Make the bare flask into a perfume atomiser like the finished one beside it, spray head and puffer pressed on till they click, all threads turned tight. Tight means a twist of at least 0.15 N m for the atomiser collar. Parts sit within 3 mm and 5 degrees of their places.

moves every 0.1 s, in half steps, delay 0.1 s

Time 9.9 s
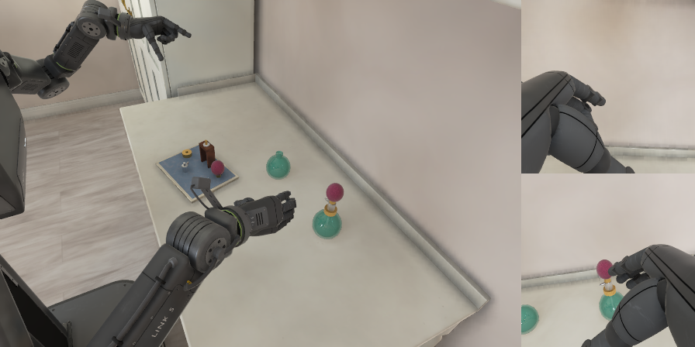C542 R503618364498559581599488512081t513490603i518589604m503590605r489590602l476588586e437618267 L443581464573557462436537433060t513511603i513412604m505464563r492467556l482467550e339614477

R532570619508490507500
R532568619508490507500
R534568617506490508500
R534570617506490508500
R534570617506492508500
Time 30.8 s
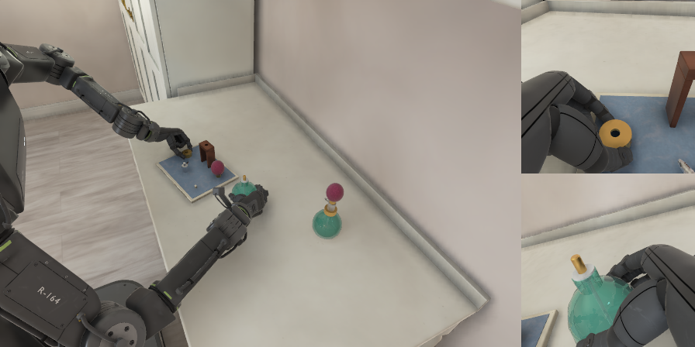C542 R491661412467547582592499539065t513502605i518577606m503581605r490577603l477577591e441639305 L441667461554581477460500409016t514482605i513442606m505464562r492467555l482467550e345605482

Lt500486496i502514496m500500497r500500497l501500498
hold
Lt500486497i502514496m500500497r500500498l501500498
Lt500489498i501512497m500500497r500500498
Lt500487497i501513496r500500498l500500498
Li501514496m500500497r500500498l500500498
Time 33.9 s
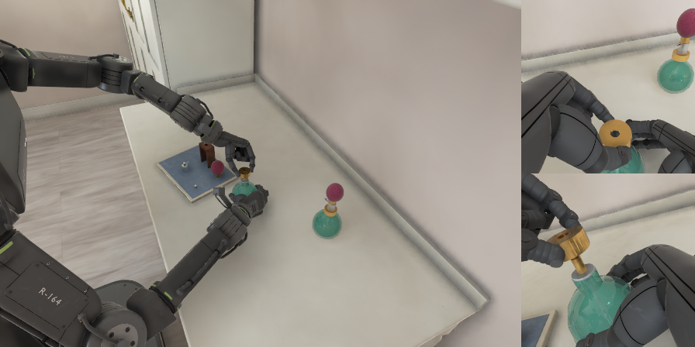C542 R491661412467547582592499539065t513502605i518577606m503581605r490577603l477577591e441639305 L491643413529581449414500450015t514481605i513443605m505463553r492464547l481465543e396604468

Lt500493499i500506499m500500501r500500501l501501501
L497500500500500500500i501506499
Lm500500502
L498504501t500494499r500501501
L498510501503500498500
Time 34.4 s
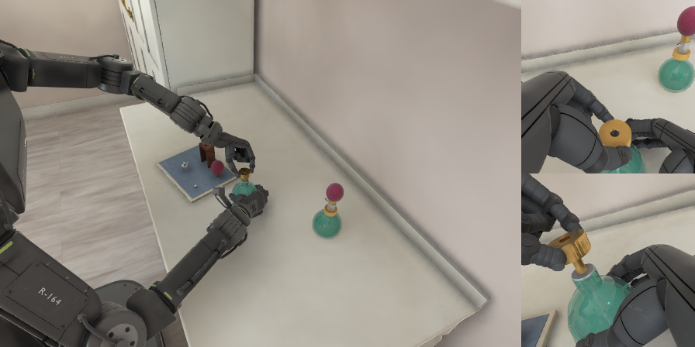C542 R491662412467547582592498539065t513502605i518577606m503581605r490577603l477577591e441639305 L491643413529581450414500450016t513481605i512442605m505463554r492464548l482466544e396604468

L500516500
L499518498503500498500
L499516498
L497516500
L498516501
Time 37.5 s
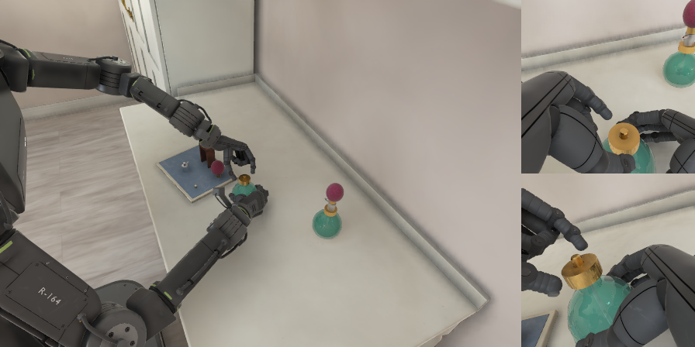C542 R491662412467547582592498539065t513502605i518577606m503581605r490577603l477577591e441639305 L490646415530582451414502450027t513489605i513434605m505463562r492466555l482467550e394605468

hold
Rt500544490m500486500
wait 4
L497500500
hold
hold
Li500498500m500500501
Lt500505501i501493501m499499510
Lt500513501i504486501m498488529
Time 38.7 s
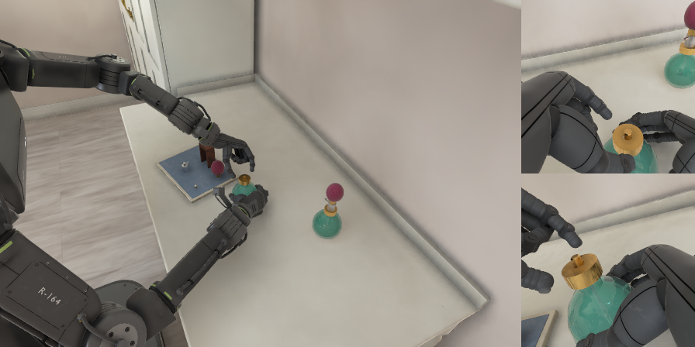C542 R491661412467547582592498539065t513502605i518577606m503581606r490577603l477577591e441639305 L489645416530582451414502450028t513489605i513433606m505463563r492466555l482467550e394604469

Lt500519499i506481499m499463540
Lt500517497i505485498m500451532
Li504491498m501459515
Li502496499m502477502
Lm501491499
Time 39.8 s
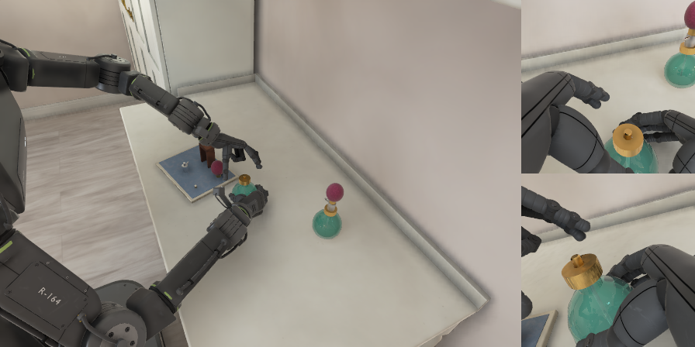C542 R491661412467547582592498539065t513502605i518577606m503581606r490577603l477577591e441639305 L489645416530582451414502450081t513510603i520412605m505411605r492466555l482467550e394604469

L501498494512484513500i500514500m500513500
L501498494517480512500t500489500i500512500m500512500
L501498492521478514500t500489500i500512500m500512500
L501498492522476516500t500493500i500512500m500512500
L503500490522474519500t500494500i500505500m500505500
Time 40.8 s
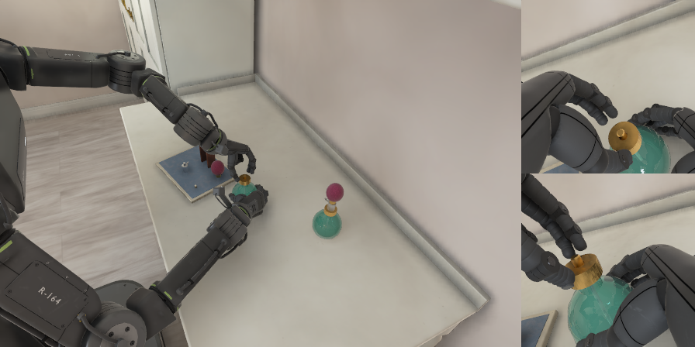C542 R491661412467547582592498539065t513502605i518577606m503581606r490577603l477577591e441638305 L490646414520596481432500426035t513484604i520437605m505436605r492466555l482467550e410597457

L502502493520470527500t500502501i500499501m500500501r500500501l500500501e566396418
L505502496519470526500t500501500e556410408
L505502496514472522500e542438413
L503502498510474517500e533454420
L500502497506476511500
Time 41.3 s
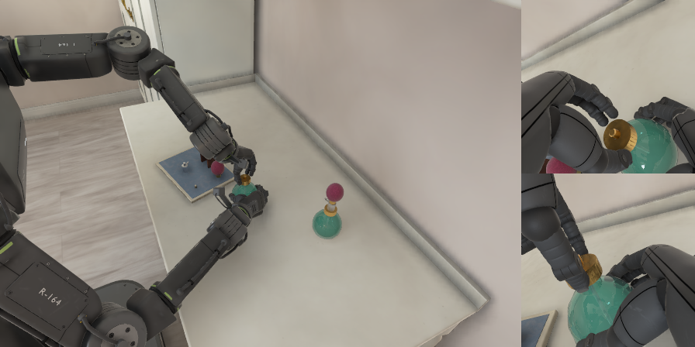C542 R491661411466547582592499539065t513502605i518577606m503581606r490577603l477577591e441639305 L491648413504600497450500413034t512484604i520437606m505437606r492466556l482467550e423578440

L500504500504480505500e515488456
L497504500501486502500
L498504501t500497500i500504500m500503500
Lt500495500i500506500m500506500
L498502501i500506500
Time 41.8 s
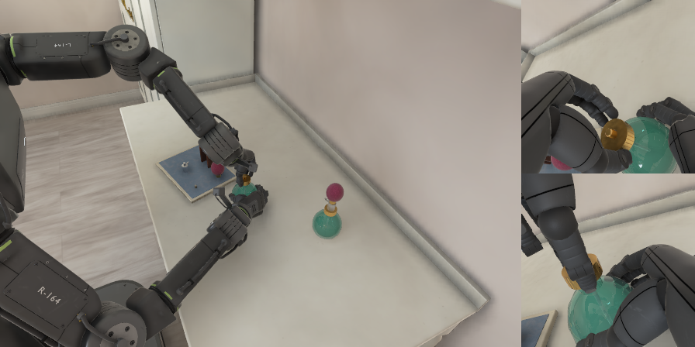C542 R491661411467547582592498539065t513502605i518577606m503581606r490577603l477577591e441638305 L491649413500600500462500408032t512483604i520439606m505438606r492466556l482467550e425574432

Lt500501500i500507500m500506500
Li500507500m500506500
Li500501500m500506500
Lt501494499i500503499m500501499r500500499l500500499
Lt501487498i499505498m500502498r500500498l500500498
Lt502482496i499509497m500505497r500500497l501500498
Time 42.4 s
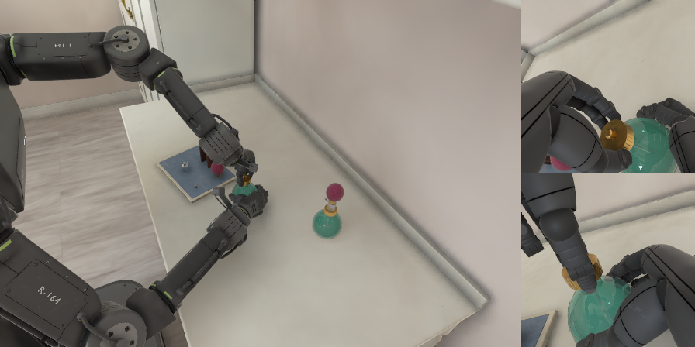C542 R491661411467547582592498539065t513502605i518577606m503581606r490577603l477577591e441638305 L491649413500600500462500407026t512484604i520444606m505445606r492466556l482467550e425574432

Lt501486497i499508497l501500498
Li499509498m500506498r500500498l501499498
Lt502486497r500500498
Lr500500498l500500498
hold
Lt502485497i498509497m499507498r500500498l500500498
Lr500500498
Lr500500498l500499498
L496500501500514500500t502484496r500499498
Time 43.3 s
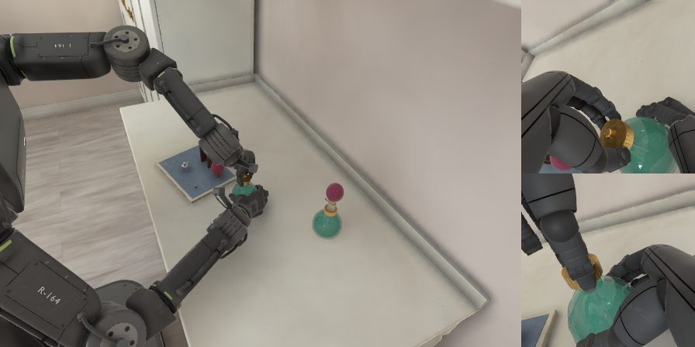C542 R491661411467547582592498539065t513502605i518577606m503581606r490577603l477577591e441638305 L491649413500600500462500408024t512481604i520445606m505445605r492467550l482467545e425575432

L496502501500540500500i499510497e487512542
L497502500500574500500
L498502501500604500500
L498500501500624500500t500485496i498510497r499499499l500499499
L497500500498634501500
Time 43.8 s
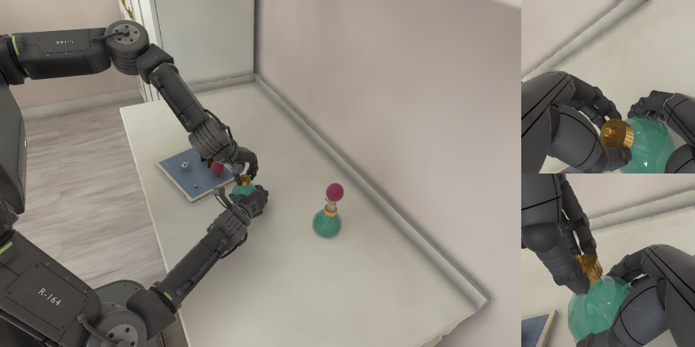C542 R491661411467547582592498539065t513502605i517577606m503581606r490577603l477577591e441639305 L491649413499600501427500431023t513481604i521445606m505445605r492466548l482466544e423575441

L497502500498638501500e450508590
L496502501498640501500
L496502501497634500500
L497502502497622500500
L498502501498608497500
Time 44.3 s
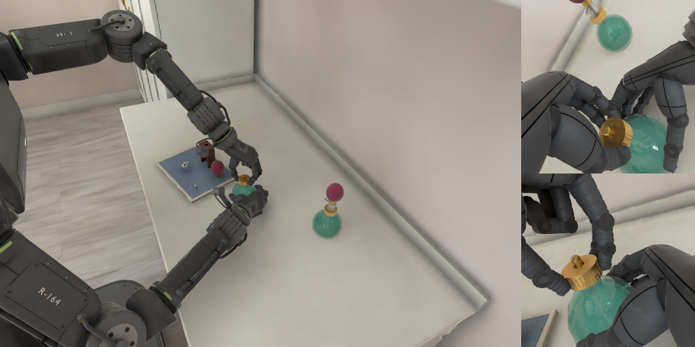C542 R491661411467547582592498539065t513501605i518577606m503580606r490577603l477577591e441639305 L491649412498600501402498521023t513480604i521444606m504444606r491465547l482465543e414574457

L501500502498608497500e489584508
L500502503497614500500
L497502502496614501500
L496502501496604501500t498486497i498511497m501507497r500499499
L494500499494578499500t499493499i499506499m500504499r500499500
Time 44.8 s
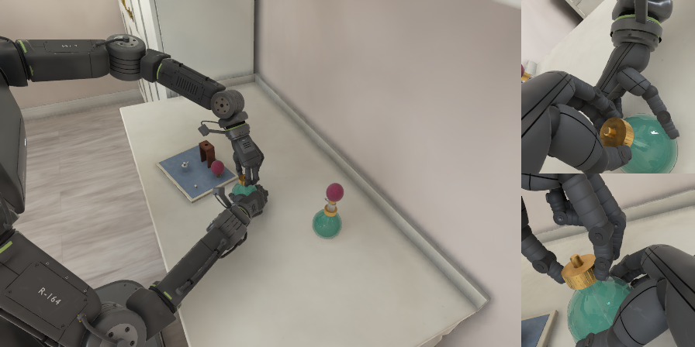C542 R491661412467547582592499538065t513502605i517577606m503581606r490577603l477577591e441639305 L491649413499600502440498580023t514480604i521444606m504445605r491465547l482465543e412587457

L496498501497546500500t501500500i500501500m499500500r500501500
L497498502500510500500t501501500i500499500m499499500r500501500
L497498502500478500500t500501500i500498500m500499500
L498498501503444500500t500502500i500498500m500498500
L498498501502412499500t500503500i500498500m500498500e469460556
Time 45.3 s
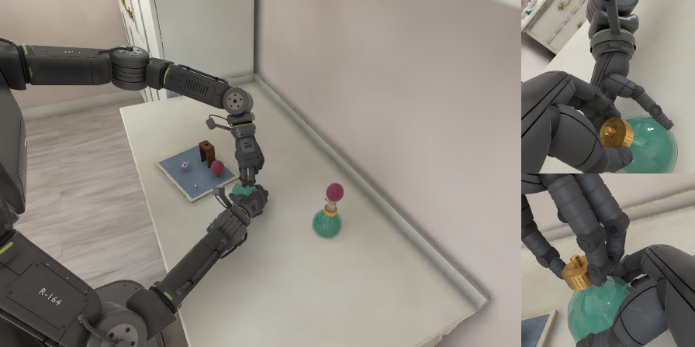C542 R491661412467547582592499539065t513502605i518577606m503581606r490577603l477577591e441639305 L491649412500600500463500593027t514482604i521441606m504443606r491465547l482465543e415591451

L498498501502390499500t500504500i499494499m500493499r500500503l500501503
L497498500499386498500t499502500i499495499m501494499r500501503
L493498498496390498500t499500500i499497499m501496499r500501506l500502505e498434511
L495500496497386500500m501499500e503482498
L496498498498374497500i500501500l500500502
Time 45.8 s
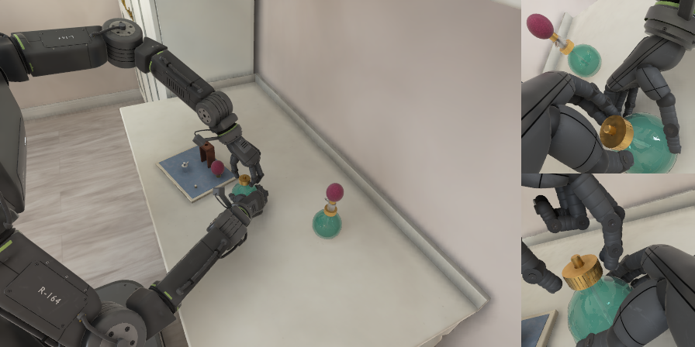C542 R491661412467547582592498539065t513502605i518577606m503581606r490577603l477577591e441638305 L491649413499600502413498550036t513485604i520436605m505436605r492466551l482466546e411579460

L502496499499362496500r500500502l501500501
L504494502501356494500r500500502l501500501e540520440
L503496500500354497500l501501502e555500413
L500498500502354499500e564474389
L497498500503366500500t500496500i500504500m500505500l500500501e559470383
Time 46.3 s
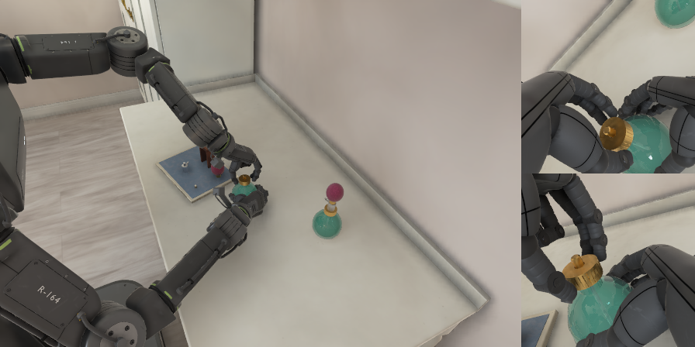C542 R491661412467547582592498539065t513502605i518577606m503581606r490577603l477577591e441638305 L491649413499600499414499450035t513484604i520437605m505436605r492466555l482467549e416582452

L497496500503384500500e551460381
L497494500503418500500t500496500i500504500m500505500e535468406
L497494500503452500500t500501500i500504500m500505500
Li500504500m500505500
Li500504500m500502500
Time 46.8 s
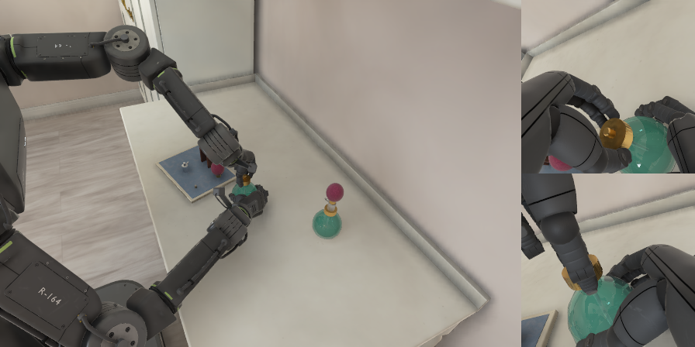C542 R491661411466547582592498539065t513502605i518577606m503581606r490577603l477577591e441638305 L491649413500600500462500407028t512483604i520442605m505442605r492466555l482467550e425575432

Li500505500m500499500
Lt500496500i499501500m500502499
Lt501490498i499504499m500506498r500500498l500500499
Lt501486497i499505498m500508497l501500498
L497500500500518500500t501490498m500506498r500500497
L497500500500544500500l501500498e483512548
L498500501499578498500r500500498l501500498
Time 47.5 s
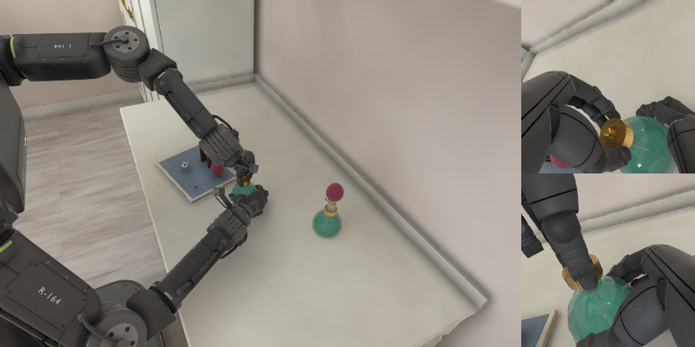C542 R491661411466547582592498539065t513502605i518577606m503581606r490577603l477577591e441638305 L491649412499600501462500408024t513481604i520444605m505444605r492466553l482467548e426574431

L498500501497606500500t500491498r500500498
L498500501498626501500t499490498i499506499r500500498l500500498
L497500500498636501500t500488498m500507498r500500498l500500498
L496500501500640500500t500486497i499507498r500500498e451502587
L496500501497642500500r500500498l500499498
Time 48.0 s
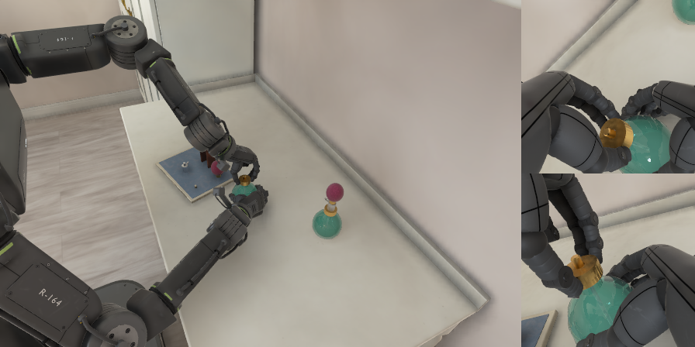C542 R491661411467547582592499539065t513502605i517577606m503581606r490577603l477577591e441639305 L491649412499600500415499447025t513481604i520444605m505444605r492467551l483467546e419574448

L496502501497634500500t500487497m499508497r500499498
L498500501497620500500
L501500502498608497500
L501498502498608497500e490588507
L500500503497616500500
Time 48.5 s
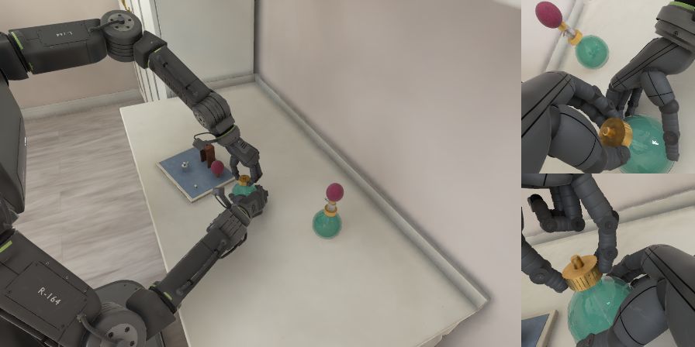C542 R491661411467547582592498539065t513502605i517577606m503580606r490577603l477577591e441638305 L491649412498600502411498545024t513480604i520443605m505443605r492466548l482466544e413575458

L497500502496614501500
L497500500494602499500t499488497m500507498r500499499
L496500498494574499500t499494499i499504499m500503499
Lt500501500i500499500m500501500r500501500
Lm500499500r500501501
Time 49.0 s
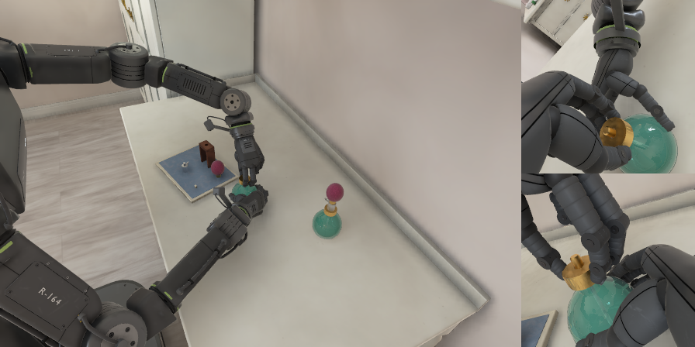C542 R491661412467547582592499539065t513502605i517577606m503580606r490577603l477577591e441639305 L491649412500600501464499593024t514480604i520443605m505444605r492465548l482466544e415591452

L496500501500504500500t500502500i500498500m500498500
Lt500502500i500498500m500498500
Lt500503500i500497500m500497500
Lm500497500
Li500498500
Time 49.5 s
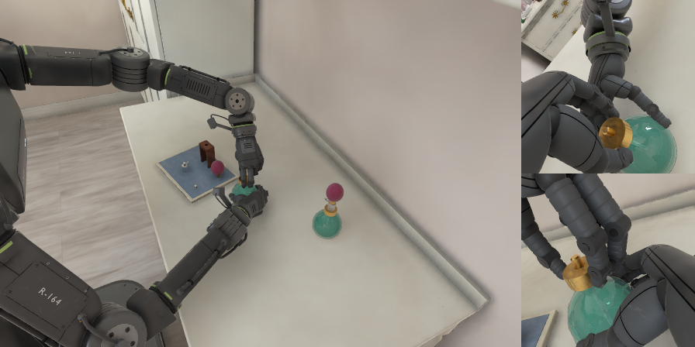C542 R491661411467547582592499539065t513502605i517577606m503580606r490577603l477577591e441639305 L491649412500600500471500596031t514484604i520440605m505440605r492466548l482466544e416592450

Lt499500500i500498500m500498500r500500502l500500502
Lt499500500r500499504l500501502
L498498501500488500500m501499500r500500504l499499504
L498498501500470500500m501499500r500501503l500501504
L498498501503440500500r500501503e474480545
L498498501503408500500r500500503l501501502
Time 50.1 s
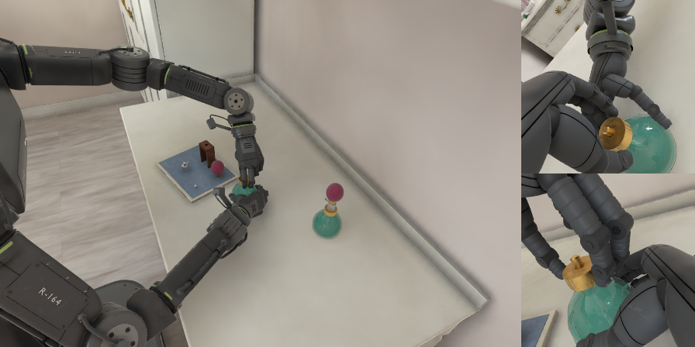C542 R491661411466547582592499539065t513502605i518577606m503580606r490577603l477577591e441639305 L491649412500600500466500594035t513485604i520437605m505437605r492466552l481466547e415591452

L498498501502390499500r500500502e478424547
L496498498498388497500l500500501
L495498496496394498500r500500501l500500501e500440510
Re500504503 L495500496496390498500e502488499
L499498498497376500500
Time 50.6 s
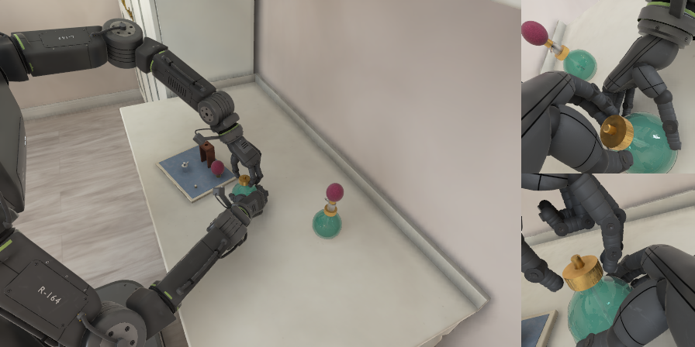C542 R491661411467547582592498539065t513502605i517577606m503581606r490577603l477577591e441638305 L491649413499600502413498549035t513485604i520437605m505437605r492467555l482467550e412578459

L503494500499362496500
L503494500501356494500e540522440
L500496500502354496500e550512420
L500498500502354499500m500501500e559488395
L497500500503366500500t500495500i500505500m500505500e556472385
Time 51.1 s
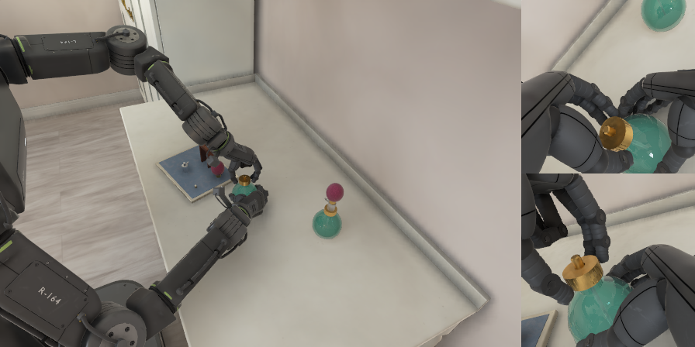C542 R491661411467547582592498539065t513502605i517577606m503580606r490577603l477577591e441639305 L491649413499600499409499459035t513485604i520437605m506437605r492467556l482467550e416581452

L497498500503384500500e551458381
L497496500503418500500t500495500i500505500m500505500e535460406
L498494501503452500500t500501500i500505500m500506500
Lt500501500i499500500
Lt501499500i499501500m500501500
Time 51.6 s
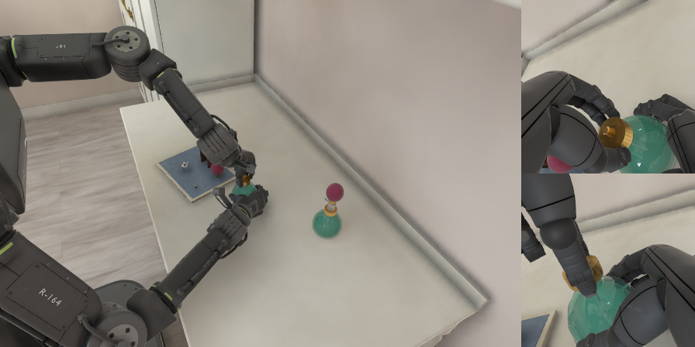C542 R491661411466547582592499539065t513502605i517577606m503581606r490577603l477577591e441639305 L491649413500600500461500408027t512482605i521442605m506443606r492467556l482467550e425575432

L497498500t501491498i499502499m500502498r500500499l500500499
Lt502485497i499506499m499504498r500500498l500500498
L497500500500506500500t502483496i499508498m499507497r500500497l501500498
L497500500500530500500l501500498e493504530
Rt502544490i498474498m501486499e501502502 L498500501499560498500m500508497r500500497l501499498e481510562
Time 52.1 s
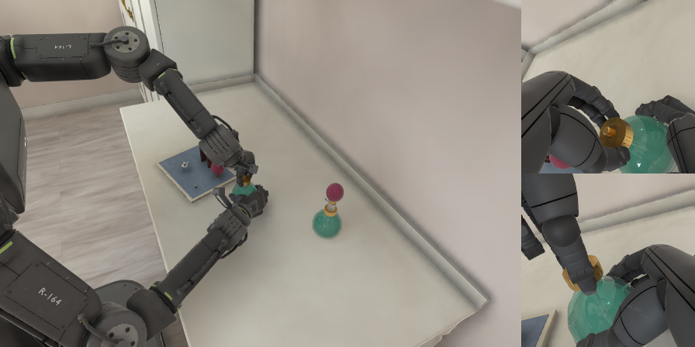C542 R491661411466547582592499539065t513502605i517577606m503581606r490577603l477577591e441639305 L491649412499600500463500407024t512480604i520443605m505444605r492467554l482467549e426575431

L498500501499594498500i499508498
L498500501497618500500r500500498l500500498
L497500500498632501500t501485496m500507498r500500498l500500498
L497500500498638501500e451502592
L497500500500638500500r499500498l500500498
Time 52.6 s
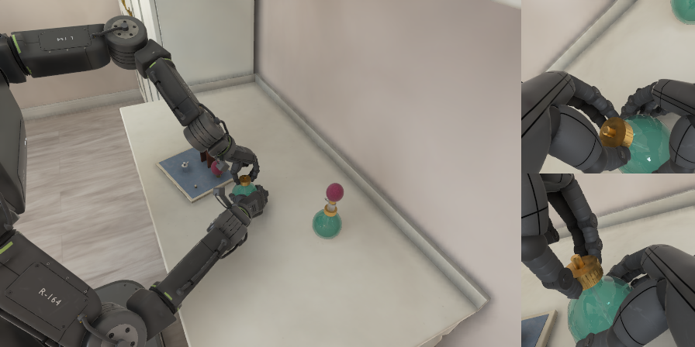C542 R491661411467547582592499539065t513502605i518577606m504580606r490577603l477577591e441639305 L491650412499600500410499457024t513480604i519443605m505444605r492467550l482467545e420574447

L496500501497636500500
L497500500497626500500
L500498500497612500500t500486497i500509498r500499499l500499499
L502498499499606498500
L500498500499610498500e493600498
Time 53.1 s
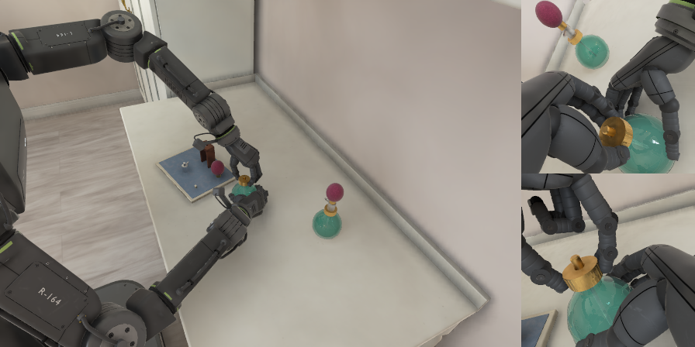C542 R491662411467547582592498539065t513501605i518577606m504580606r490577603l477577591e441639305 L491650412499600502411498545024t512480604i520443605m505444606r492466549l482466544e413574458

L498500501497616500500
L496500501494610499500t501485496r500499499l500499499
L494500499494592499500t500489497i499506498m500505498
L496498498496558498500t500497500i500502500m500502500r499500500l501500500
Lt500501500i500499500m500499500r500501501l500501501
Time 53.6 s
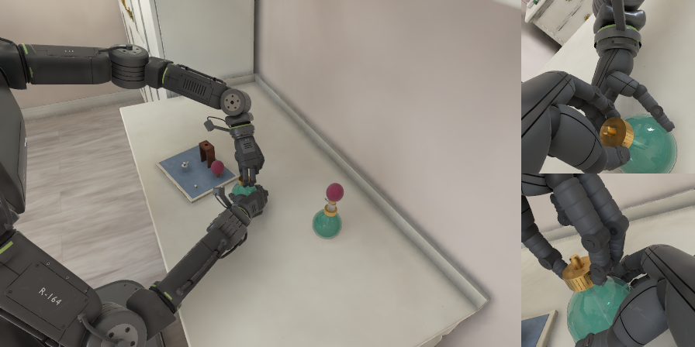C542 R491662412467547582592499538065t513501605i518577606m504580606r490577603l477577591e441639305 L491650412499600500464500593024t512480604i520443605m505444606r492465547l482465543e414591453

L497498500502510499500t500502500i500499500m500499500
Lt500502500i500498500m500498500
Lt500502500i500498500m500498500
Lt500504500i500495500m500494500r500500501l501500501
Lt501502500r500500502l500500501
